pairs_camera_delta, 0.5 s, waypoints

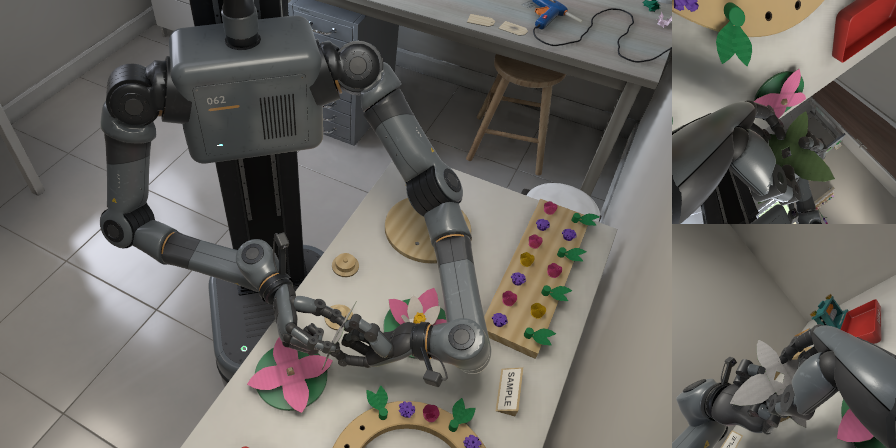R -1 196 1064, 93 35 -10, -31 64 -70, 28, tips 17 16 124, 26 77 125, 6 44 73, -13 40 65. L 2 189 1063, -90 -44 -6, 34 -60 -72, 22, tips 18 -20 108, 26 -73 108, 6 -44 67, -13 -42 60. Base. Camera 1069, 0 -66 -75

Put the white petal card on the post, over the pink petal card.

R: position x=+0 y=+0 z=+0 grip=-5 thumb thumb_x=+0 thumb_y=+3 thumb_z=+0 index index_x=+0 index_y=-3 index_z=-1 middle middle_x=+0 middle_y=+0 middle_z=-1 ring ring_x=+0 ring_y=+0 ring_z=-1 | L: position x=+0 y=+0 z=+0 grip=-3 thumb thumb_x=+0 thumb_y=-2 thumb_z=+0 index index_x=+0 index_y=+2 index_z=-1 middle middle_x=+0 middle_y=+0 middle_z=+0 ring ring_x=+0 ring_y=+1 ring_z=+1 | base forward=+0 left=+0 turn_left=+0.0
